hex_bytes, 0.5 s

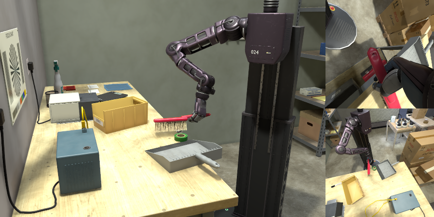R 149 493 1359, -52 77 36, 26 54 -80, 0, tips 13 26 103, 18 40 104, 4 38 103, -11 45 101, -23 48 90. Camera 556, 0 30 95, 100 0 0

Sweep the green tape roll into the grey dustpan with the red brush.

8127FF8037F380D811FFF800800800800800800800800800800800800800800800
